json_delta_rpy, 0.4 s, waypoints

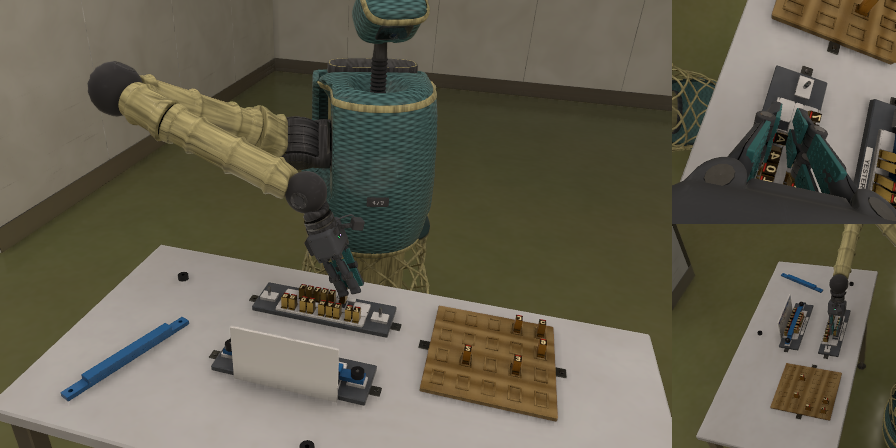R 556 -96 956, 13 41 -90, 95 -30 0, 18. Base. Camera 1622 -179 1703, -87 4 -49, 3 100 2

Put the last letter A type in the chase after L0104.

{"arm": {"position": {"x": -0.1, "y": -0.7, "z": -4.3}, "rotation": {"roll": 0.0, "pitch": -0.1, "yaw": 0.0}, "grip": 0.00}, "base": {"forward": 0.1, "left": 0.0, "turn_left": 0.0}}
